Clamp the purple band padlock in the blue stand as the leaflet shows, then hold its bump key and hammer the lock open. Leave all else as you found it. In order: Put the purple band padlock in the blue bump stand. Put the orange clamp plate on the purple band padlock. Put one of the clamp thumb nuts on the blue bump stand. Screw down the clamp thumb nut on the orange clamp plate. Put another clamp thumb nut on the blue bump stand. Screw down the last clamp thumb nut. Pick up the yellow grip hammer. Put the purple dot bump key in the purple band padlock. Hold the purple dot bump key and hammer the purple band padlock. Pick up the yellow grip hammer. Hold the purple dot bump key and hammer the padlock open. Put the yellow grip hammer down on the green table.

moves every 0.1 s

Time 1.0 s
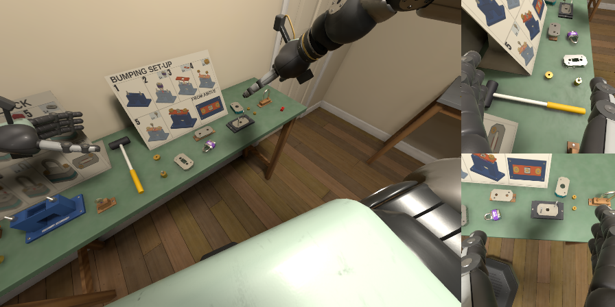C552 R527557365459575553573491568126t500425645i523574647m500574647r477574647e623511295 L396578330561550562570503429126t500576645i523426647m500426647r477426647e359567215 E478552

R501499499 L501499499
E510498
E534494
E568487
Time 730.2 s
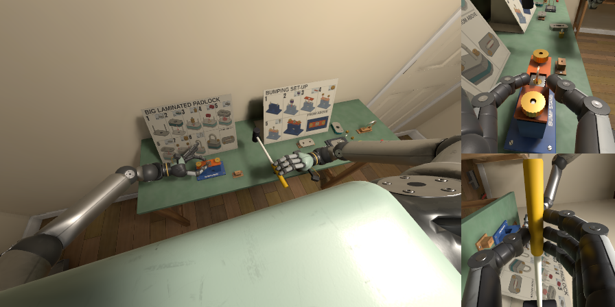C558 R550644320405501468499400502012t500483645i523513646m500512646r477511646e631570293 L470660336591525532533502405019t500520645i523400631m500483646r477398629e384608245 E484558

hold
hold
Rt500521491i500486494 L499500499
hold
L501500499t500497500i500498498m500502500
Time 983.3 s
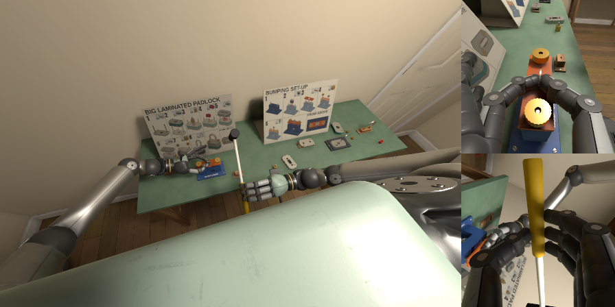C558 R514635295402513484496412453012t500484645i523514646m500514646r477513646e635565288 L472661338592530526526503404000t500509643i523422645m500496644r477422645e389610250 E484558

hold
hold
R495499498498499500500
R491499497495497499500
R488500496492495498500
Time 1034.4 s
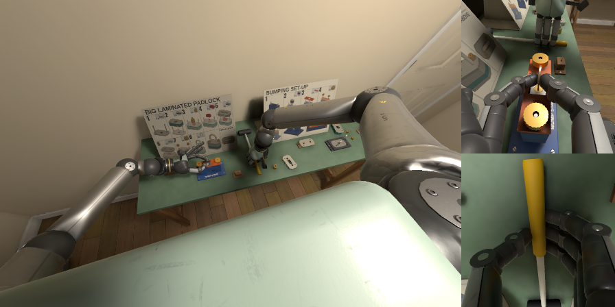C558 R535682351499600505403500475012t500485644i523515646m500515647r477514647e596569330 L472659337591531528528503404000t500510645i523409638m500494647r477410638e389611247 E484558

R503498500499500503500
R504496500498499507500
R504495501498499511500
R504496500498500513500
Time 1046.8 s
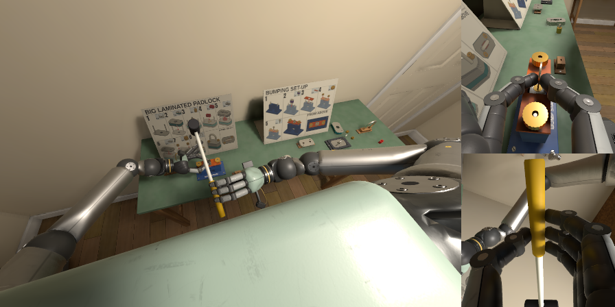C558 R490615288405501468513409460012t500484645i523515646m500514646r477514647e628578295 L472660337591531528528503404000t500511645i523402633m500494647r477404635e389611248 E484558

R508575502476500493500
R513599508468500490500 Lr500496496
R515589508471500490500
R514508501497500498500
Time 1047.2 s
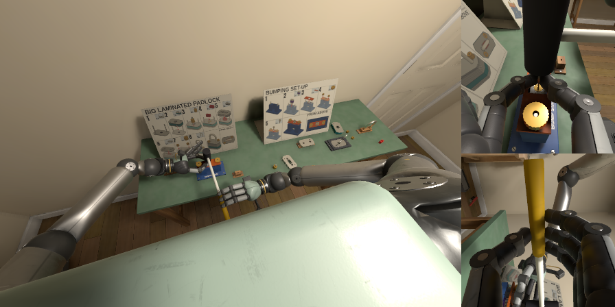C558 R495651290406499467501400499012t500484645i523513645m500514646r477515647e619595294 L472660337591531528528503404000t500510645i523402633m500493647r477404635e389611247 E484558

R513430495523501507500i500491496r500486495e531450499
R507435492521500506500i500489496r500489496e524458499
R495500494500500499500i500486494r500492497e497504501
R490535497489500497500i500488495r500490496e484527504
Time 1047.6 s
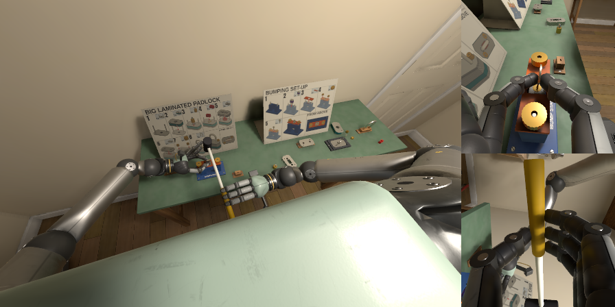C558 R497635289405501468505402481012t500484645i523514646m500514646r477513646e626584294 L472660338591531528528504404000t500510645i523402633m500493647r477404635e389611248 E484558

R493524500492500498500
R498506500
hold
hold
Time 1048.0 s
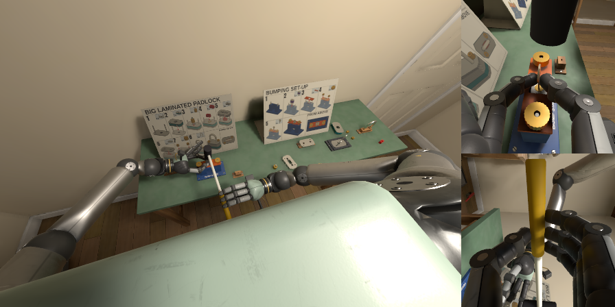C558 R496641288405501468503401488012t500484645i523515646m500514646r477512646e623588294 L472660337591531528528503404000t500510645i523402633m500493647r477404635e389611247 E484558

hold
R500475498510500500500
R499448498519500500500
R490429498525500504500m500487495r500492497
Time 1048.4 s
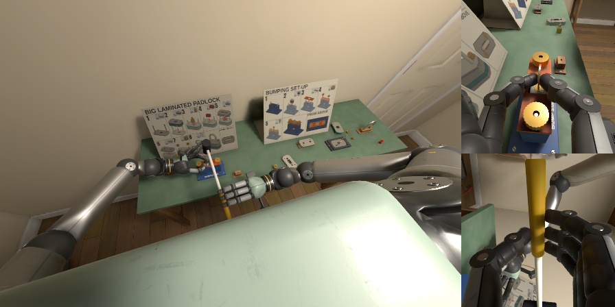C558 R496630288405505468503403475012t500484645i523515645m500514646r477512646e627581294 L472660337591531528528503404000t500510645i523402633m500493647r477404635e389611247 E484558

R481430497524500507500
R486478496508500503500
R498536497489500496500
R508577503475500492500 L500500500
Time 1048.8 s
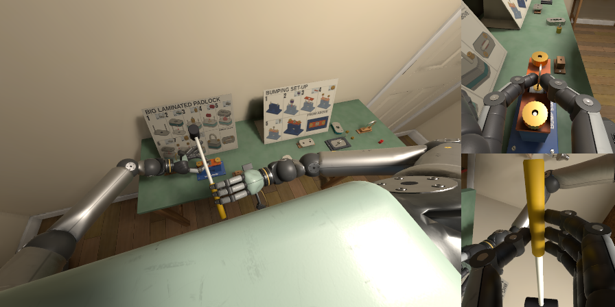C558 R491622288405507469505407464012t500484645i523514645m500514646r477513646e628579295 L472660338591530528528503404000t500510645i523402633m500493647r477404635e389611248 E484558

R513597509468500490500e476541503
R515592509470500490500e474539504
R518516503495500498500
R522434497522500506500t500522490i500492497r500486495
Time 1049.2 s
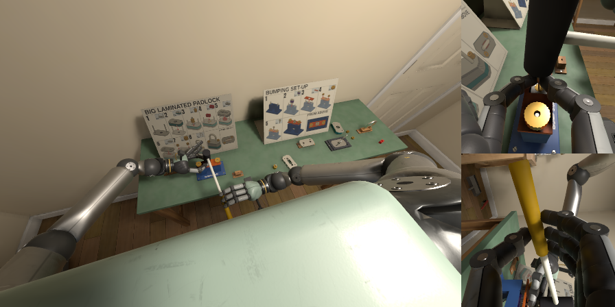C558 R497649290406505466496400496012t500484645i523513645m500514646r477515647e621590294 L472660337591531527528503404000t500510645i523402633m500493647r477404635e389611247 E484558

R514427493524500506500
R493488491504500501500i500487495r500492497
R481530494490500497500
R486524499
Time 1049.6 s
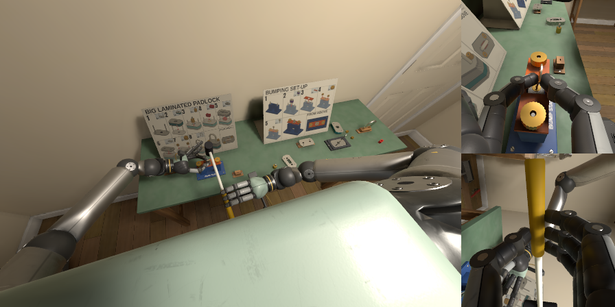C558 R497639289406507467499401484012t500484645i523515645m500514646r477513646e625584295 L472659338591531528528503404000t500510645i523402633m500493647r477404635e389611249 E484558

hold
hold
hold
hold
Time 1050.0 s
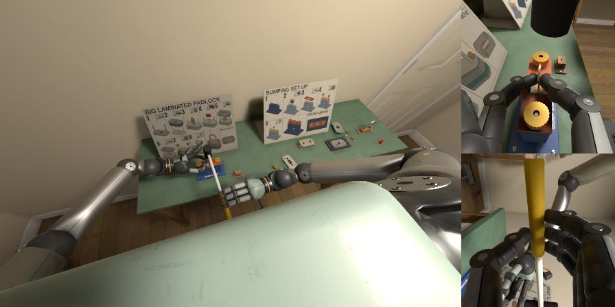C558 R496640288406507467498401485012t500484645i523514645m500514646r477513646e624586294 L472660337591531528528503404000t500510645i523402633m500493647r477404635e389611248 E484558

R501476498507500502500
R500451498515500504500
R490432498522500507500
R481432497523500508500
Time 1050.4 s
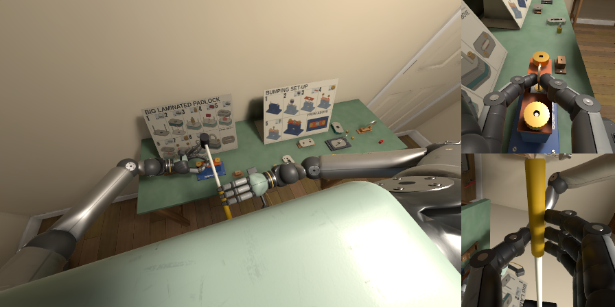C558 R494622288405508469504406467012t500484645i523515645m500513646r477513646e629577293 L472660337591531528528503404000t500510645i523402633m500493647r477404635e389611248 E484558

R487481496507500503500
R498539497487500496500i500489496r500491497e489521505
R507581503474500492500i500491497r500489496e481535505 Le498497503
R512600510468500490500e473544505
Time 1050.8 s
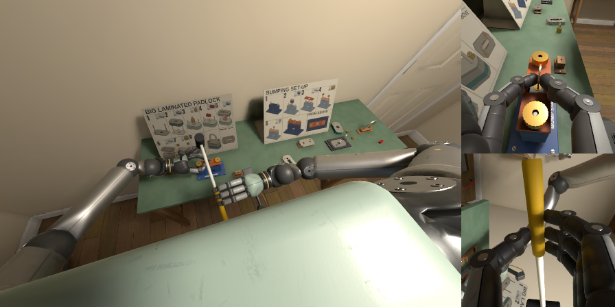C558 R493633288406507468500403477012t500484645i523514645m500513646r477513647e625583296 L472660338591531528528503404000t500510645i523402633m500493647r477404635e389611248 E484558

R515589510471500490500
R518515503495500497500i500489495
R523438495520500506500i500494498r500483494
R516425492524500507500
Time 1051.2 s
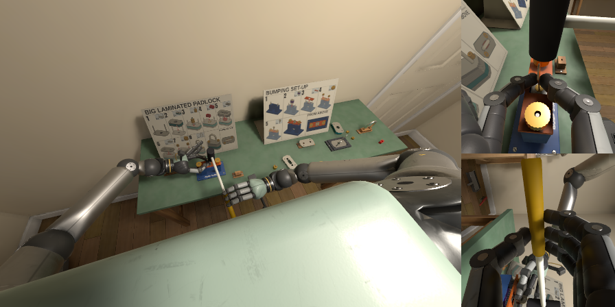C558 R501641290406507467497401487012t500484645i523515645m500513646r477512646e626583293 L472660337591531528528503404000t500510645i523402633m500493647r477404635e388610247 E484558

R494480492507500502500i500488496r500492497
R480524495492500498500
R484523498492500498500i500490496r500490496
hold
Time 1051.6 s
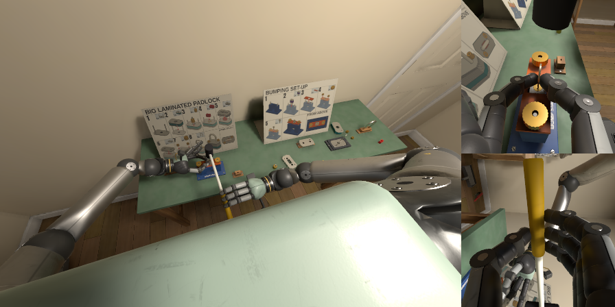C558 R497641288406507467497401487012t500484645i523514646m500514646r477513647e625585294 L472660338591531528528503404000t500510645i523402633m500493647r477404635e388611248 E484558

hold
R501499497
hold
hold
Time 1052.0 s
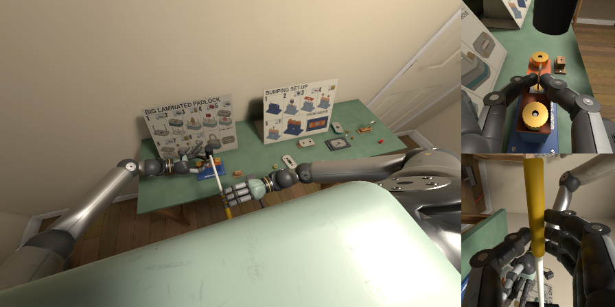C558 R497641288406507467497401487012t500484645i523514646m500514646r477513647e625585294 L472660337591531528528503404000t500510645i523402633m500493647r477404635e388611248 E484558

L500500500
L500502499
hold
hold
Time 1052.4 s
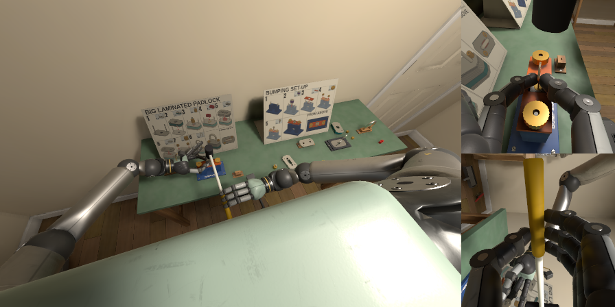C558 R497641288406507467497401487012t500484645i523514646m500514646r477513647e625585294 L472661337591531528528503404000t500510645i523402633m500493647r477404635e389611248 E484558

hold
hold
L499498499
L499497499
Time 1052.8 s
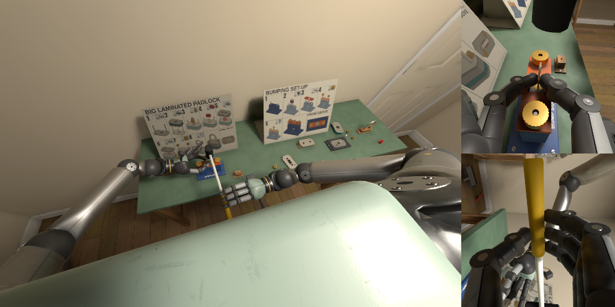C558 R497641288406507467497401487012t500484645i523514646m500514646r477513647e625585294 L472660337591531528528503404000t500510645i523402633m500493647r477404635e388611248 E484558

L500497499
hold
hold
hold
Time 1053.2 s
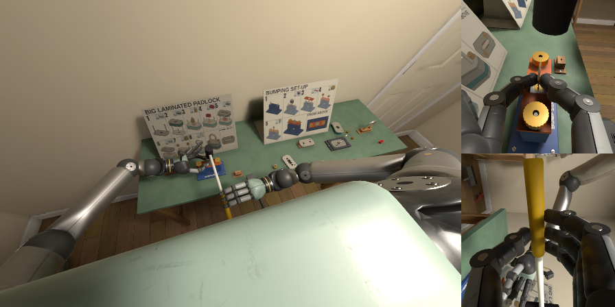C558 R497641288406507467497401487012t500484645i523514646m500514646r477513647e625585294 L472660337591531528528503404000t500510645i523402633m500493647r477404635e388611248 E484558

L500501499
L500502499
hold
hold
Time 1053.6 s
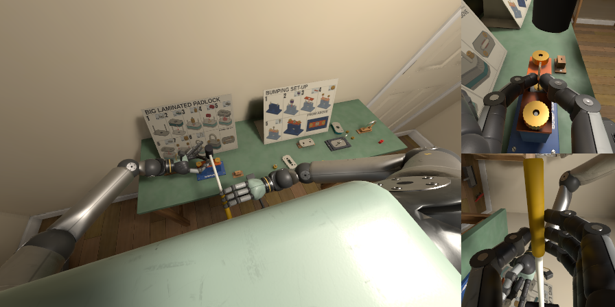C558 R497641288406507467497401487012t500484645i523514646m500514646r477513647e625585294 L472660337591531528528503404000t500510645i523402633m500493647r477404635e389611248 E484558

hold
Lt500499500m500501500r500497498
Lt500499500m500501500r500499500
Lt500501500m500499500
hold
Lt500502500m500499500
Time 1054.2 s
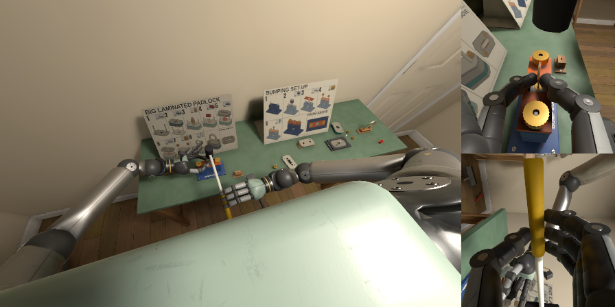C558 R497641288406507467497401487012t500484645i523514646m500514646r477513647e625585294 L472661337591531528528503404001t500511645i523402633m500492648r477404635e389611248 E484558

Lt500502500m500498500
Lt500505500m500495500
Lt500505500i500498498m500493500r500496497
Lt500503499i500497497m500495499r500495495
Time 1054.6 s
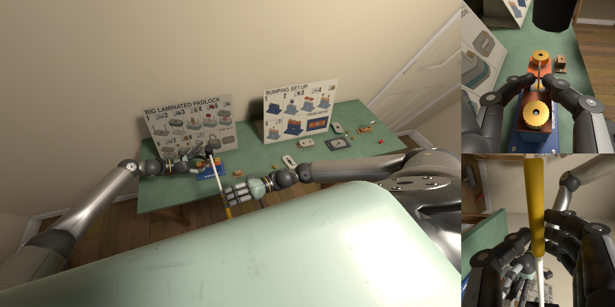C558 R497641288406507467497401487012t500484645i523514646m500514646r477513647e625585294 L472661337591531528528503404009t500515645i523401632m500488647r477404635e389611248 E484558

Li500497497r500495496
Li500497498r500495496
hold
L500499499500499500500
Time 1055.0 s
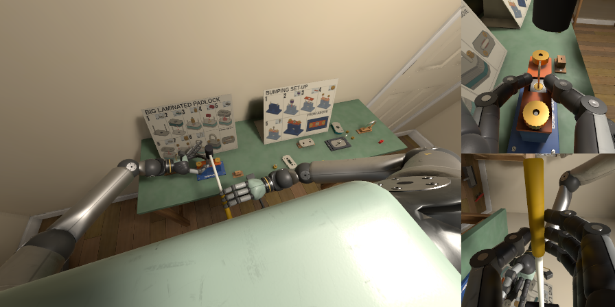C558 R497641288406507467497401487012t500484645i523514646m500514646r477513647e625585294 L472661337591531528528503404012t500516644i523397629m500486647r477398630e389611248 E484558

L500499498500496500500r500499499
L500499497500495500500t500500501
L500499498
hold
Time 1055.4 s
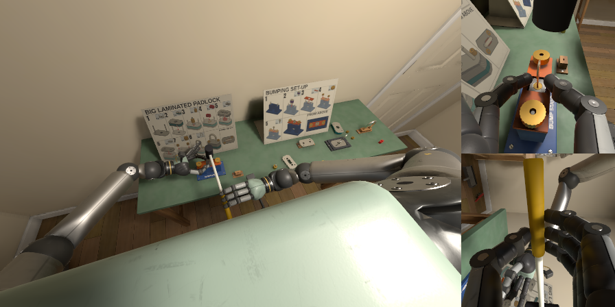C558 R497641288406507467497401487012t500484645i523514646m500514646r477513647e625585294 L472661337590531532533503406013t500516645i523397629m500485647r477399630e388612245 E484558

hold
hold
hold
L500494499
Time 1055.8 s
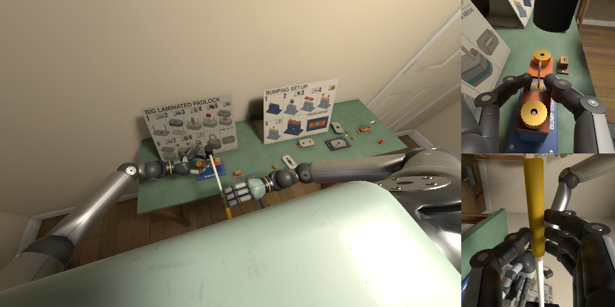C558 R497641288406507467497401487012t500484645i523514646m500514646r477513647e625585294 L472661337590531532533503406012t500516645i523397629m500485647r477399630e388612245 E484558

L500490498r500498498
L500493498
hold
hold
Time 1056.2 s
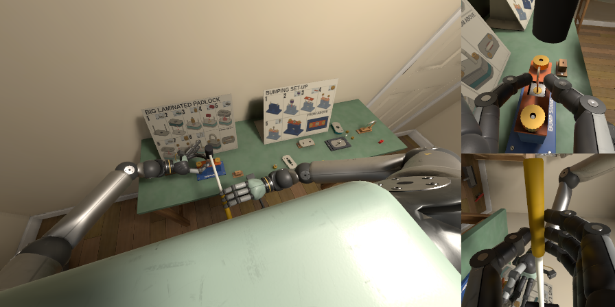C558 R497641288406507467497401487012t500484645i523514646m500514646r477513647e625585294 L472658337590531532533503406012t500516645i523397629m500485647r477399631e388612244 E484558

L500500500
hold
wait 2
Lt500496500m500503500r500498498
Lt500494500m500505500
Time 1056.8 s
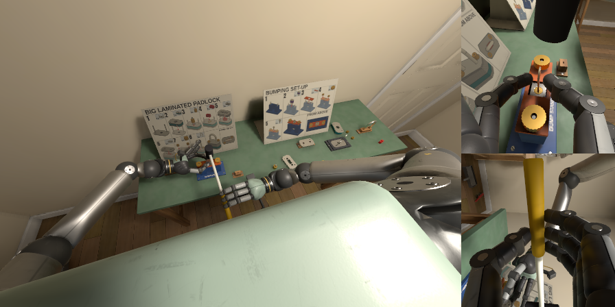C558 R497641288406507467497401487012t500484645i523514646m500514646r477513647e625585294 L473658337590531532533503406010t500514645i523397629m500487647r477399631e388612245 E484558

hold
Lt500494500m500505500r500498498
Lt500494500m500505500
Lm500505500
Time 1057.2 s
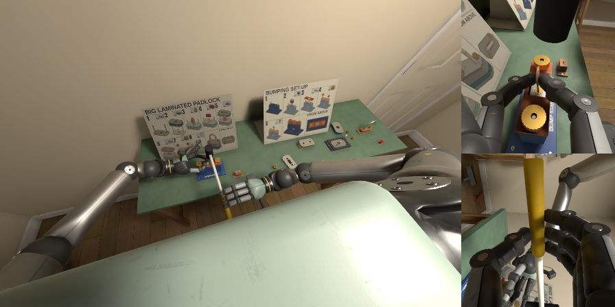C558 R497641288406507467497401487012t500484645i523514646m500514646r477513647e625585294 L473658337590531532533503406000t500508646i523397629m500491647r477400631e388612244 E484558

Lt500496498m500506497
Lt500488493i500503502m500519489r500501500
Lt500480488i500506505m500529481r500503503
Lt500478487i500506505m500531480r500505504
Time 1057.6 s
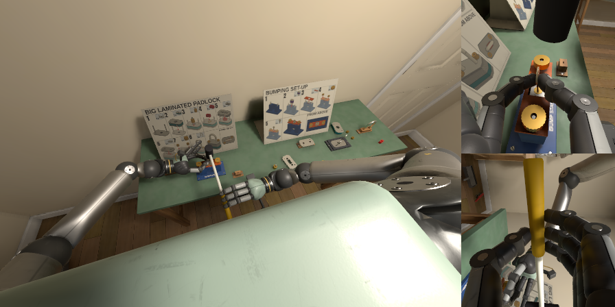C558 R497641288406507467497401487012t500484645i523514646m500514646r477513647e625585294 L473658337590531532533503406000t500507644i523401632m500493646r477403634e388612244 E484558

Li500506505m500531480r500505504
Li500506505r500505504
Li500507505r500505504
Li500507505
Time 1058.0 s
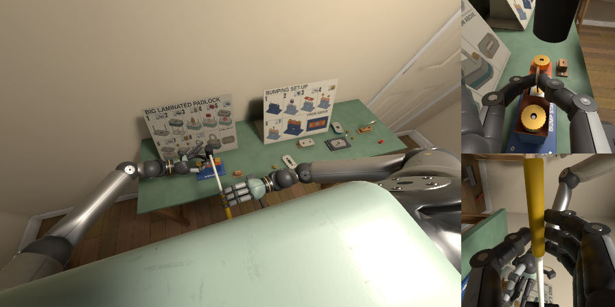C558 R497641288406507467497401487012t500484645i523514646m500514646r477513647e625585294 L473658337590531532533503406000t500506644i523409638m500493646r477409639e388612244 E484558

L499498500500502500500
L498499500500503500500
L499500499
L499502499
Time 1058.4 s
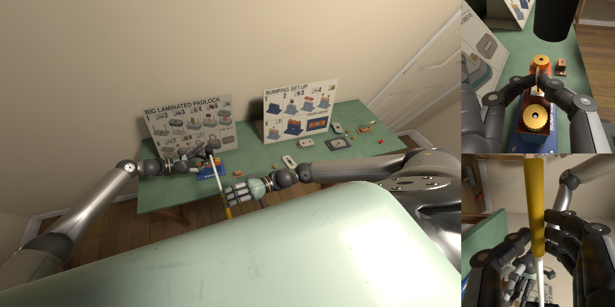C558 R497641288406507467497401487012t500484645i523514646m500514646r477513647e625585294 L472658337591531529530503405000t500506644i523412641m500493646r477412641e388611246 E484558

Rt500523489m500488495 L499503499
L499503499
L500504499
L500505499
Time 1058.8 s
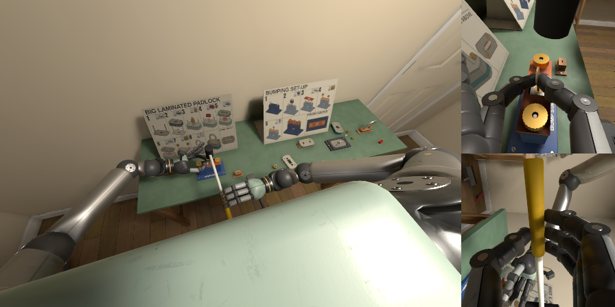C558 R497641288406507467497401487012t500484645i523514646m500514646r477513647e625585294 L472659338591530530530503405000t500506644i523412641m500493646r477412641e388611247 E484558

L499505499
L499505499
L499505499
hold
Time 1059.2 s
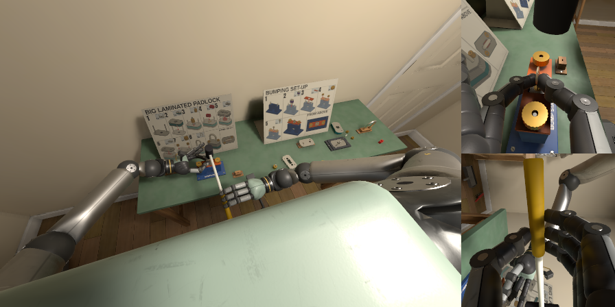C558 R497641289406507467497401487012t500484645i523514646m500514646r477513647e625585294 L472660338591530529530503405000t500506644i523412641m500493646r477412641e389611247 E484558

hold
L499501499
L498500498
hold
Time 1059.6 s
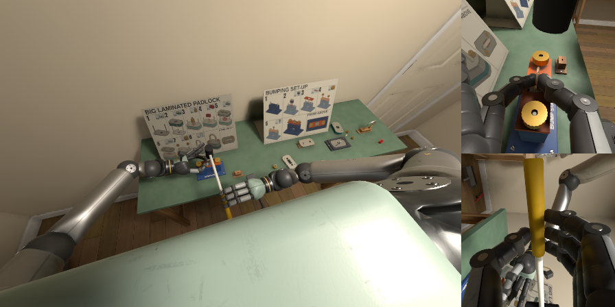C558 R497641288406507467497401487012t500484645i523514646m500514646r477513647e625585294 L472660337591531530530503405000t500506644i523412641m500493646r477412641e388611247 E484558

hold
hold
L499501498
L499502499
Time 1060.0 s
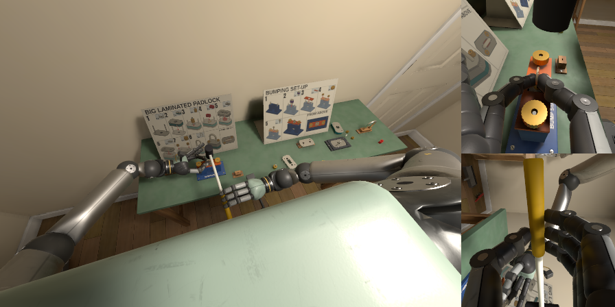C558 R497641288406507467497401487012t500484645i523514646m500514646r477513647e625585294 L472660337590530530530503405000t500506644i523412641m500493646r477412641e388611246 E484558

hold
hold
L499502499
L499503499
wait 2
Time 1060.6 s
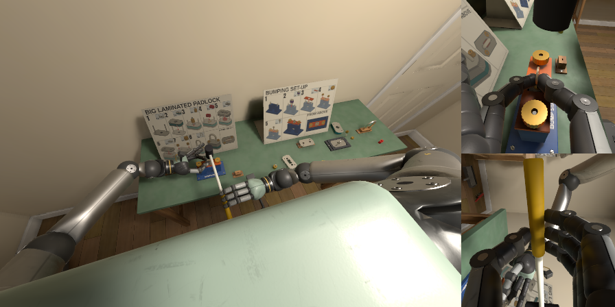C558 R497641289406507467497401487012t500484645i523514646m500514646r477513647e625585294 L472661338591530530530503405000t500506644i523412641m500493646r477412641e389611247 E484558

L499504499
hold
hold
L500501499500502501500
L500498499500503501500
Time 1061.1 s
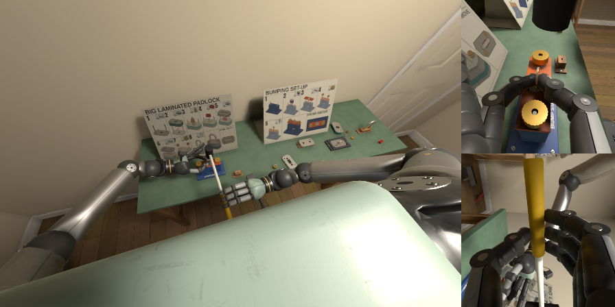C558 R497641289406507467497401487012t500484645i523514646m500514646r477513647e625585295 L472660338591530528528504404000t500506644i523412641m500493646r477412641e389611248 E484558

hold
L500500499
L500501499
L500502499
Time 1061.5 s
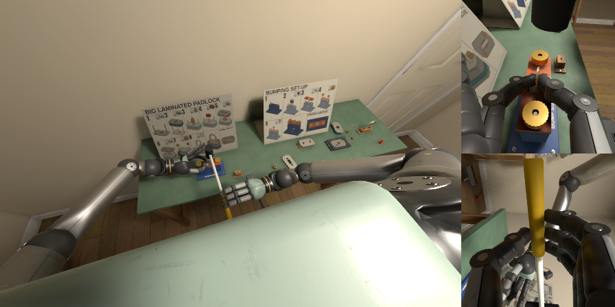C558 R497641288406507467497401487012t500484645i523514646m500514646r477513647e625585294 L472661337591531527528504404000t500506644i523412641m500493646r477412641e389611248 E484558

L500503499
L500504499
L500504499499500500500
hold
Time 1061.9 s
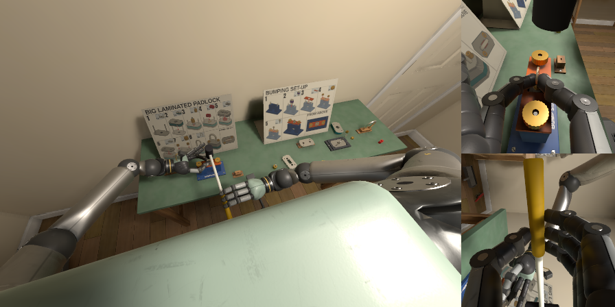C558 R497641289406507467497401487012t500484645i523514646m500514646r477513647e625585295 L472661338591530527527503404000t500506644i523412641m500493646r477412641e389611249 E484558

hold
L498500499
L497497498
L498498499
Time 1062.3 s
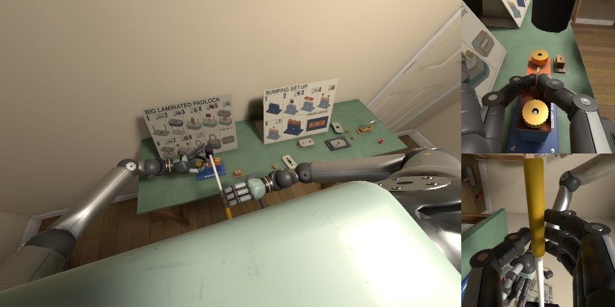C558 R497641288406507467497401487012t500484645i523514646m500514646r477513647e625585294 L472660337591531527527503404000t500506644i523412641m500493646r477412641e388611248 E484558

L499500499
L498501498
L498502499
L499503499
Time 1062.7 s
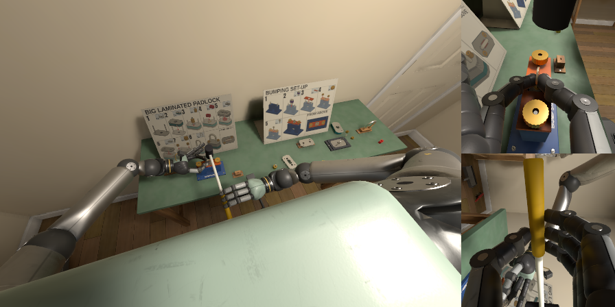C558 R497641288406507467497401487012t500484645i523514646m500514646r477513647e625585294 L472661337591530527527503404000t500506644i523412641m500493646r477412641e389611249 E484558

L499504499
hold
hold
L500500499
L502497499
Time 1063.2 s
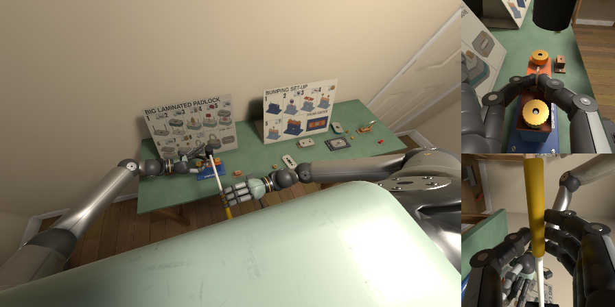C558 R497641289406507467497401487012t500484645i523514646m500514646r477513647e625585294 L472661338591530527527503404000t500506644i523412641m500493646r477412641e389611249 E484558

L502498499
L501500499
L500501499
L500502499
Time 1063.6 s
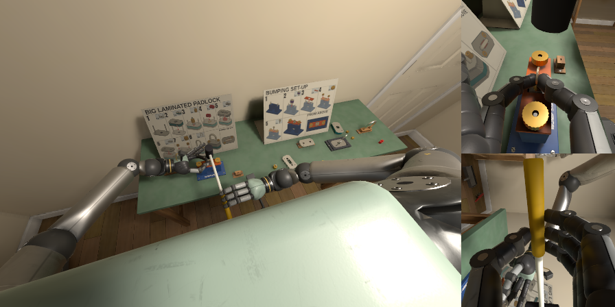C558 R497641288406507467497401487012t500484645i523514646m500514646r477513647e625585294 L473660337591530527527503404000t500506644i523412641m500493646r477412641e389611249 E484558

L500503499
L500504499
hold
hold
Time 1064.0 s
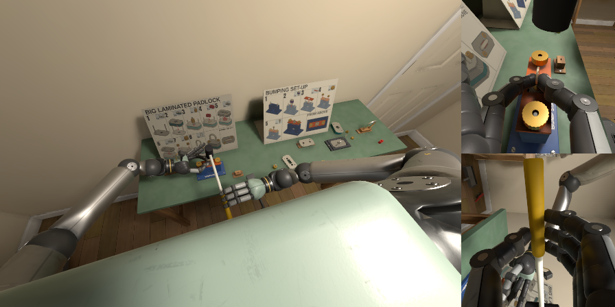C558 R497641289406507467497401487012t500484645i523514646m500514646r477513647e625585295 L473661338591530527527503404000t500506644i523412641m500493646r477412641e389611249 E484558

L500501499
L499500498
hold
L500502498
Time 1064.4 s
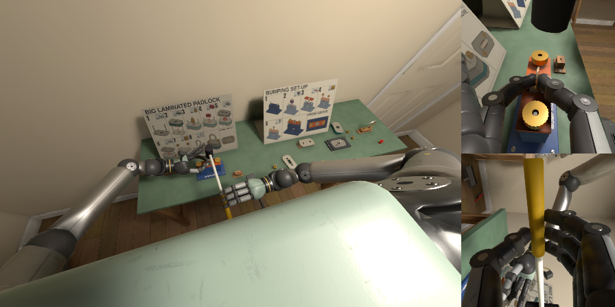C558 R497641288406507467497401487012t500484645i523514646m500514646r477513647e625585294 L472660337591530527527503404000t500506644i523412641m500493646r477412641e389611248 E484558

L500504498
L500505498
hold
L500504499
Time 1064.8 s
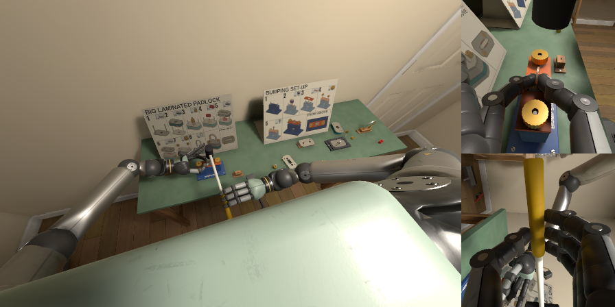C558 R497641289406507467497401487012t500484645i523514646m500514646r477513647e625585294 L472661338591530527528503404000t500506644i523412641m500493646r477412641e389611249 E484558

hold
hold
hold
L500504499
hold
hold
L500505498
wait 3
Lt500490495m500517492r500499500
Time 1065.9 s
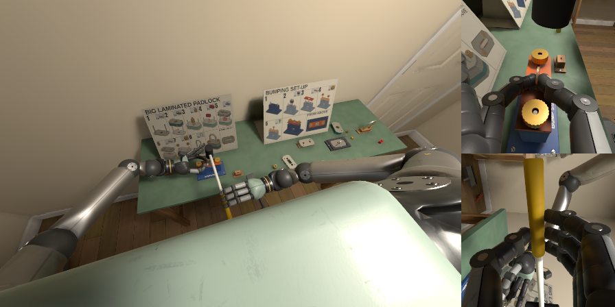C558 R497641289406507467497401487012t500484645i523514646m500514646r477513647e625585295 L472661338591530527527503404000t500506644i523412641m500493646r477412641e389611249 E484558

Lt500501500m500501500
Lm500499500
L500503499r500500501
Lt500501500m500500499r500502501
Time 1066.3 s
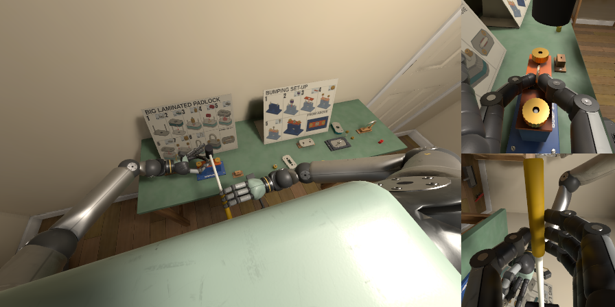C558 R497641289406507467497401487012t500484645i523514646m500514646r477513647e625585294 L472662338591530527527503404000t500508644i523412641m500491646r477411640e389611249 E484558

Lt500501500m500499500r500501500
Lt500506500i500499499m500496500r500499499
Lt500509500i500492494m500494500r500494496
Lt500511501m500496500r500488492
